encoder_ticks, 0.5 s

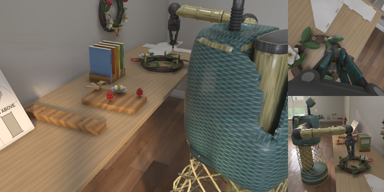R joints 104 64 80 82 77 88 71, 838 -624 180, 19 -27 -94, -81 -59 1, 15. Torso joints 560. Base. Camera -457 965 684, 64 -64 -43, -70 -71 2
3231,2773,2961,2977,2929,3047,2856,15,560,0,0,2048

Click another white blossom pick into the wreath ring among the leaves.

3212,2749,2975,2891,2913,3048,2861,0,560,0,0,2048
